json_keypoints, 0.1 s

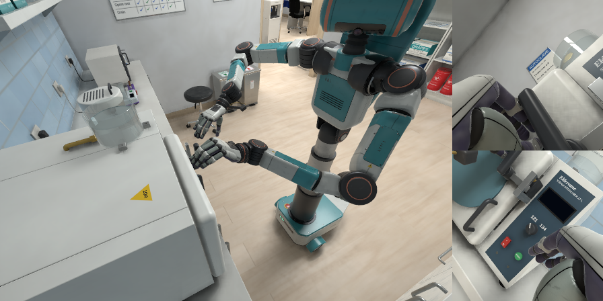R 554 -174 1026, 43 17 -89, 80 39 46, 93, tips 15 -10 122, 21 103 119, 4 105 123, -13 106 120, -29 101 99. L 684 80 1151, 97 10 -21, -20 -2 -98, 5, tips 15 -38 122, 21 -58 122, 4 -58 123, -12 -58 120, -28 -60 108. Camera 756 503 1566, -28 -69 -67, -90 43 -6
{"right": {"points": [502.6, -194.5, 1132.1, 508.7, -196.3, 999.6, 598.8, -151.7, 1051.4], "thumb": [14.9, -9.8, 122.3], "index": [21.1, 103.3, 119.1], "middle": [4.2, 105.0, 123.0], "ring": [-12.8, 105.7, 119.6], "little": [-28.6, 101.4, 98.5]}, "left": {"points": [567.5, 67.5, 1175.9, 681.6, 79.7, 1138.8, 686.8, 80.3, 1163.5], "thumb": [15.1, -37.6, 122.2], "index": [21.2, -57.8, 121.7], "middle": [4.2, -57.8, 123.0], "ring": [-12.5, -58.0, 119.8], "little": [-27.8, -59.9, 107.8]}}

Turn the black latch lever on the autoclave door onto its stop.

{"right": {"points": [502.5, -195.0, 1132.1, 508.5, -196.8, 999.6, 598.7, -152.2, 1051.4], "thumb": [14.9, -9.8, 122.4], "index": [21.1, 103.6, 119.7], "middle": [4.2, 105.2, 122.9], "ring": [-12.7, 105.7, 119.9], "little": [-28.8, 101.4, 98.1]}, "left": {"points": [566.5, 55.9, 1176.7, 680.4, 68.3, 1138.8, 685.9, 68.8, 1164.3], "thumb": [15.1, -37.5, 122.2], "index": [21.7, -60.0, 122.2], "middle": [4.1, -57.7, 123.0], "little": [-27.0, -60.3, 107.8]}}
